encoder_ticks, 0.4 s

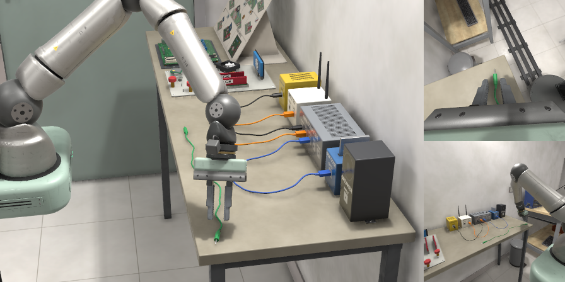R joints -17 48 -53 109 14 34 73, 466 -291 51, -13 -47 -87, -96 29 -1, 24. Torso joints 531. Base. Camera 269 -1555 893, 13 88 -46, 99 -15 -2
1851,2597,1443,3286,2202,2434,2876,24,531,0,0,2048

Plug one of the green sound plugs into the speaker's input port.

1875,2612,1465,3284,2212,2417,2866,24,531,0,0,2048
